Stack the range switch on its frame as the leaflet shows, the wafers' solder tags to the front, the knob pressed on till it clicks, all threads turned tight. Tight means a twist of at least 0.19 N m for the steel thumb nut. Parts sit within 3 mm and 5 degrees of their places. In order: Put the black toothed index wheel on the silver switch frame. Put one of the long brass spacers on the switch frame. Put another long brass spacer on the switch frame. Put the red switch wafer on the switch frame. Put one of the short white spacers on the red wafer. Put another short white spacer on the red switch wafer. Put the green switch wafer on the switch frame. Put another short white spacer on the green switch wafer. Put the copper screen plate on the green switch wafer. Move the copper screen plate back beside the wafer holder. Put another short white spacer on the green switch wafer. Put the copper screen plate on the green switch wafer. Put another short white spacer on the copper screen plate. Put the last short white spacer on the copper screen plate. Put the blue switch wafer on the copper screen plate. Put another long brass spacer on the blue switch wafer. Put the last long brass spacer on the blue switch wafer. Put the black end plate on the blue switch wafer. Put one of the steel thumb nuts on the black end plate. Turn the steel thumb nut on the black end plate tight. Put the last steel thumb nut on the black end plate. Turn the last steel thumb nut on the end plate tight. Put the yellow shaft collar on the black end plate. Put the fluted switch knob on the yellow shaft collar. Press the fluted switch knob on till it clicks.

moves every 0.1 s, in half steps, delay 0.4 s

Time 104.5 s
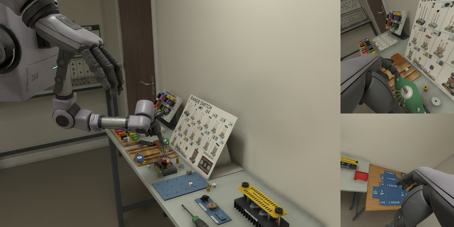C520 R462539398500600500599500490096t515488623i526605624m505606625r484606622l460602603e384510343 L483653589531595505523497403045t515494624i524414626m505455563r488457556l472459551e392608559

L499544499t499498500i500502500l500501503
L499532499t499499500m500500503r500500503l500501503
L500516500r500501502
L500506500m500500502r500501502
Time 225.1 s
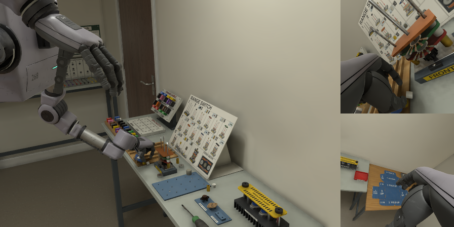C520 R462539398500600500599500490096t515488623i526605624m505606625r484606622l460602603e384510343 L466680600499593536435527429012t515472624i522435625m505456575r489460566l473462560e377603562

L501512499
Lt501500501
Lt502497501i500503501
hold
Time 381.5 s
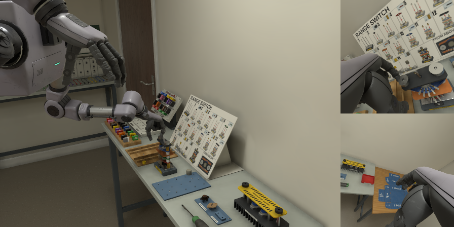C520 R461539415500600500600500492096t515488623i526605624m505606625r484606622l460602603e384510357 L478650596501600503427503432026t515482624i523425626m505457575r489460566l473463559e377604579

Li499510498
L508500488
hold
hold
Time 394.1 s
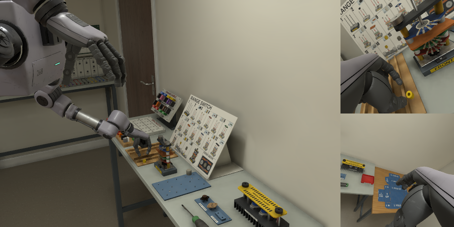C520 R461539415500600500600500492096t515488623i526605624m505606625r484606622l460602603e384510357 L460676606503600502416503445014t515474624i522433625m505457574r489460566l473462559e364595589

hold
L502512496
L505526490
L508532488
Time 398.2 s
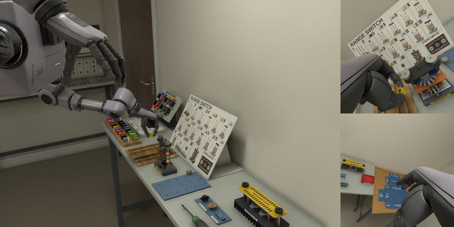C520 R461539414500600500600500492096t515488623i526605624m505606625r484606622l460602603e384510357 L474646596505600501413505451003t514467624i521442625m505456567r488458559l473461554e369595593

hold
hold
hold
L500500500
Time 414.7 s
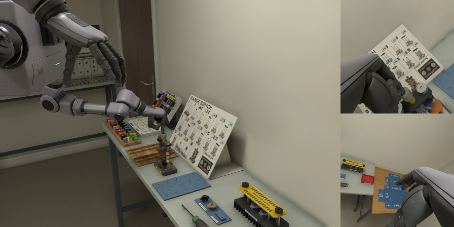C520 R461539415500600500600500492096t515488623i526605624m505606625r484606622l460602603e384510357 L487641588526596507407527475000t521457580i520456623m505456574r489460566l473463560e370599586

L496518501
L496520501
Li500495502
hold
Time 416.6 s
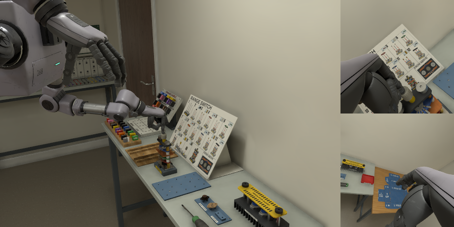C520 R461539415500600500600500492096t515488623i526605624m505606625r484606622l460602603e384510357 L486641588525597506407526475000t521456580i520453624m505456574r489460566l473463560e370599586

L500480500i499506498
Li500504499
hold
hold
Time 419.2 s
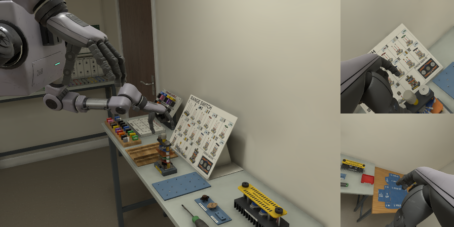C520 R461539414500600500600500492096t515488623i526605624m505606625r484606622l460602603e384510357 L487638588518598505405519474049t515496624i525409626m505456574r489460566l473463560e373598590

L504512502497500511500t500492500i499511500
L503516497497500508500t500494500i499511500
L503520500t500503500i500502500l500500499
L500522500t500500499i500503499m500500498r500500498l500499498
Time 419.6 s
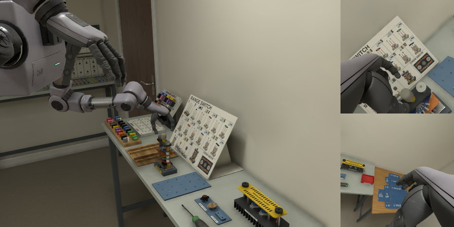C520 R461539414500600500600500492096t515488623i526605624m505606625r484606622l460602603e384510357 L488640588507600502404508474032t515484624i524417626m505456574r489460566l473463560e378600590

L500514500t500500499i500503500m500501500r500499500l500499500
Lt500499500i500502500m500500501
L500500500t500499500i500502500m500500499r500500499l500500499
Lt500501501i500501500m500499500r500500501l500501500
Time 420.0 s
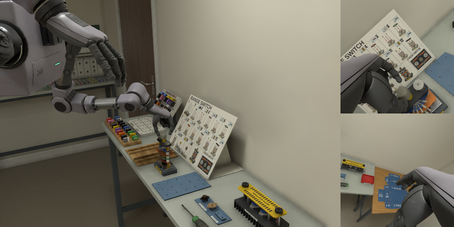C520 R461539414500600500600500492096t515488623i526605624m505606625r484606622l460602603e384510357 L488644588502600500404503474023t515479625i523427626m505456574r489460566l473463560e382601589

Lt500497500i500504500
Lt500496500i500504500m500500501r500500501
Lt500495500i500505500
Lt500496500i500505500
Lt500496500i500505500
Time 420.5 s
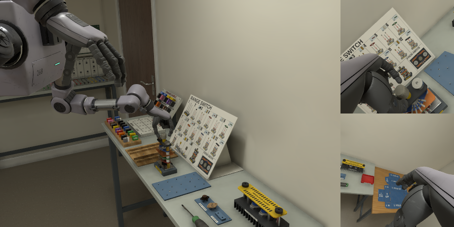C520 R461539414500600500600500492096t515488623i526605624m505606625r484606622l460602603e384510357 L488645588503600501404503474021t515479624i523430625m505456573r489460566l473462559e381602588

Lt500496500i500505500
Lt500501500i500505500
Lt500498499i500502499
Lt500497499i500502499m500500498r500500498l500499499
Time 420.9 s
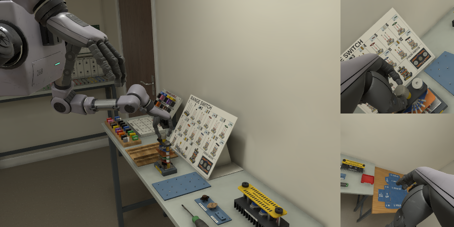C520 R461539414500600500600500492096t515488623i526605624m505606625r484606622l460602603e384510357 L488645588503600501404503474013t515474624i522436626m505456574r489460566l473463559e381602588

Lm500500497r500500497l500499498
L500498500i500503499
L500494500m500500498r500500498l500500498
L500492500
L500492500t501497500
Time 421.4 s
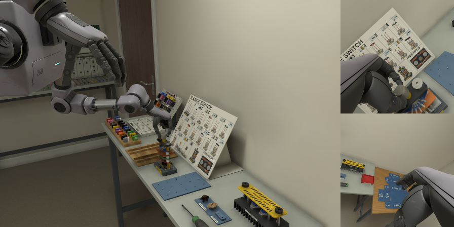C520 R461539414500600500600500492096t515488623i526605624m505606625r484606622l460602603e384510357 L488645588503600501404503474011t515473624i522438626m505456573r489460565l473462559e381602588

hold
hold
L500498500
hold
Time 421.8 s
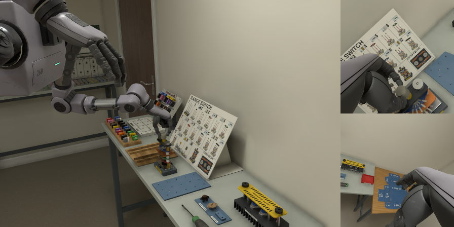C520 R461539414500600500600500492096t515488623i526605624m505606625r484606622l460602603e384510357 L488644588503600501404503474011t515473624i522438625m505456571r489460563l473462557e381601588

hold
Lt500499500i500501500
Lt500501500i500499500
hold
Lt500501500i500499500
Lt500501500i500499500
Lt500503500i500497500
Lt500504500i500494500m500500501r500500501l500500501
Lt500503500m500500502r500500502l500500502
Lt500501500m500500503r500500503
Ll500500502
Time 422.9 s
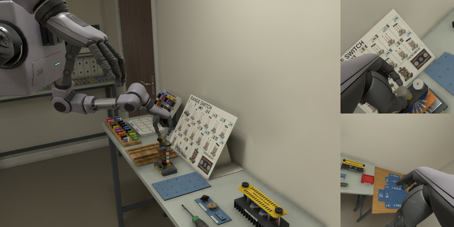C520 R461539414500600500600500492096t515488623i526605624m505606625r484606622l460602603e384510357 L488643588503600501404503474013t515474625i522436626m505456571r489460563l473462556e381601589

hold
L500498500m500500501
L500488500
L501474501
L504464502500504500500
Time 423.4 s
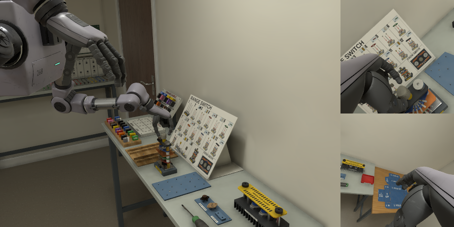C520 R461539414500600500600500492096t515488623i526605624m505606625r484606622l460602603e384510357 L488643588503600501404503474019t515478625i522430626m505456573r489460565l473462559e381601589

L510458505501510501500i500499500
L519448507500518503500t500504500i500495500
L528436510499526501500t501507500i501492500
L532434514500528500500t500510500i501490500
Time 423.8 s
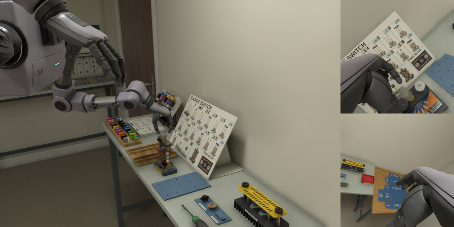C520 R461539414500600500600500492096t515488623i526605624m505606625r484606622l460602603e384510357 L488640588503600501404503474019t515477625i522430626m505456574r489460566l473462559e382601590

L529442514500526500500t500511500i501489500
L523456511499522499500t500512500i501489500
L515470511499516499500
L508486506
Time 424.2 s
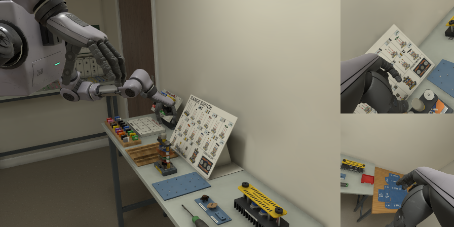C520 R461539415500600500600500492096t515488623i526605624m505606625r484606622l460602603e384510357 L492628590502600501401502489027t515482625i523424626m505456574r489460566l473462559e387593604

hold
L500500500
L499500501500502500500
hold
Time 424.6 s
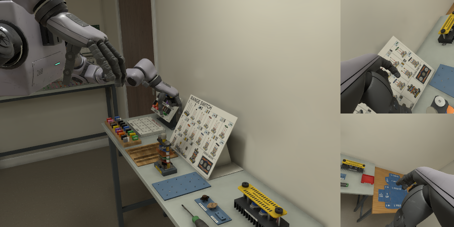C520 R461539415500600500600500492096t515488623i526605624m505606625r484606622l460602603e384510357 L497619593503600500400502503045t515494625i524413626m505456574r489460566l473462559e394577622

L500500500500500500500
hold
hold
hold
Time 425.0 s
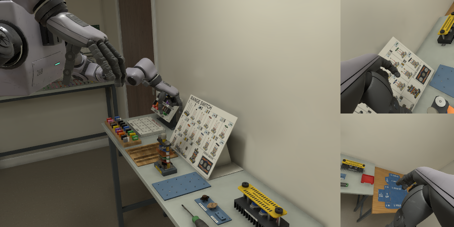C520 R461539414500600500600500492096t515488623i526605624m505606625r484606622l460602603e384510357 L497619593502600500400502504046t515496625i524412626m505456574r489460566l473462559e394575623

hold
hold
hold
hold
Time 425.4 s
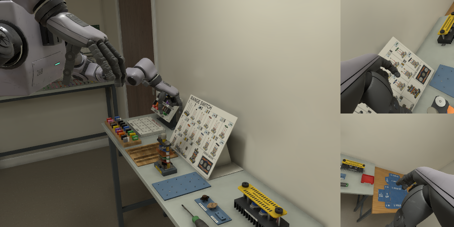C520 R461539414500600500600500492096t515488623i526605624m505606625r484606622l460602603e384510357 L497619593502600500400502503046t515496625i524412626m505456574r489460566l473462559e394575623

hold
hold
hold
hold
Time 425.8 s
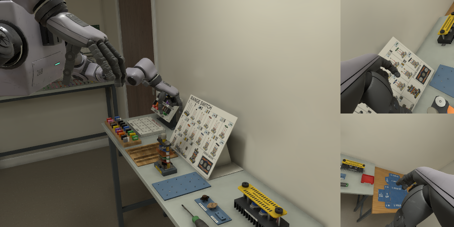C520 R461539414500600500600500492096t515488623i526605624m505606625r484606622l460602603e384510357 L497619593502600500400502503046t515496625i524412626m505456574r489460566l473462559e394575623

hold
hold
hold
hold
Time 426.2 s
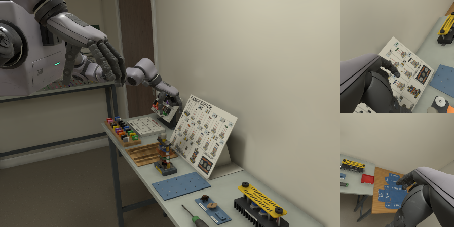C520 R461539414500600500600500492096t515488623i526605624m505606625r484606622l460602603e384510357 L497619593502600500400502503046t515496625i524412626m505456574r489460566l473462559e394575623

done
